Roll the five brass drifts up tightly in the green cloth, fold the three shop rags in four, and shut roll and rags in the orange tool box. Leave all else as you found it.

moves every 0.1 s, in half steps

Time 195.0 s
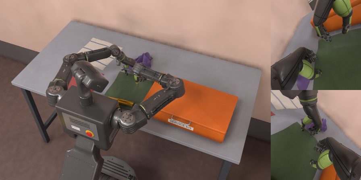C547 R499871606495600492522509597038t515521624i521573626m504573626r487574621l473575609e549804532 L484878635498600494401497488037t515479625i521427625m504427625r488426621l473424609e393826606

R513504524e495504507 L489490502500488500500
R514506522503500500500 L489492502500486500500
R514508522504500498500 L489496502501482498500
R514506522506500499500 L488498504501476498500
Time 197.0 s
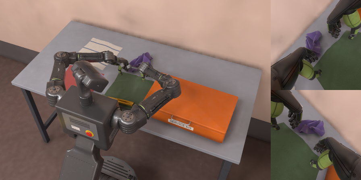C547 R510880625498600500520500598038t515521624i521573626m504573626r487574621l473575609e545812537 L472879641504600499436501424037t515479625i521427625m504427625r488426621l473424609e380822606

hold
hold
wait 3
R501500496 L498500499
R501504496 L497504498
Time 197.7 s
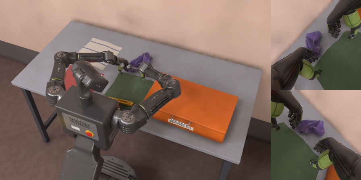C547 R510880624498600500520500598038t515521624i521573626m504573626r487574621l473575609e546812537 L472879641504600499435501424037t515479625i521427625m504427625r488426621l473424609e380822606

R499510494 L495508497e500500500
R499512494 L495510497498500499500
R497512493 L496510499
R497512493 L494512498
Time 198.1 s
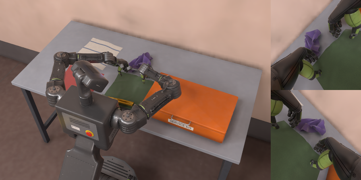C547 R510883624498600500520500598038t515521624i521573626m504573626r487574621l473575609e546814537 L471882641504600498435501424037t515479625i521427625m504427625r488426621l473424609e379822606

R499512494 L495512497
R500512493 L497512498
R500512493 L497510498
R499510494 L497506498498500499500
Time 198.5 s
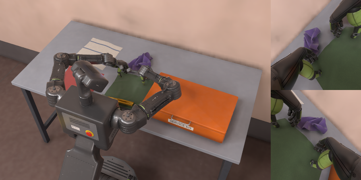C547 R509886622498600500520500598038t515521624i521573626m504573626r487574621l473575609e546815537 L470885641504600498435501424037t515479625i521427625m504427625r488426621l473424609e379824606

R498506496 L497504498
R498504496e499500502 L497502498
Re499498502 L498502499
R500504497
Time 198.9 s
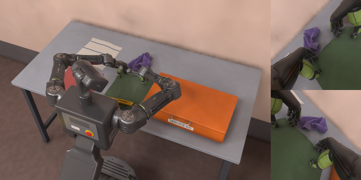C547 R509887622498600501520499598037t515521624i521573626m504573625r487574621l473575609e546815537 L470886640505600497435501424037t515479625i521427625m504427625r488426621l473424609e378824606

hold
hold
R499504494t500505500i500494500m500495500r500496500l500496500 L498500496t500494500i500505500m500504501r500504500l500505500
R499504492 L496500495
R500504490i500494500m500495500r500496500l500496500 L495500494i500505500m500504500r500504500l500505500
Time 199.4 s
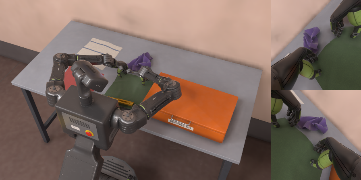C547 R509887622498600501520499598031t515523624i521569626m504569625r487571621l473572609e546815537 L470886640505600497435501424030t515476625i521431625m504430625r488429621l473428609e378824606

R500504490t500504500i500494500m500496500r500496500l500496500 L495500494500500500500t500495500i500505500m500505500r500504500l500505500
R499504492t500504500i500494500m500496500r500496500l500495500 L495500494t500495500i500505500m500505500r500504500l500505500
R497504490t500504500i500494500m500496500r500496500l500495500 L495500494i500505500r500504500l500505500
R498504489t500504500i500493499m500496500r500496500l500495500 L495500494t500495500i500505500m500505500r500504500l500505500
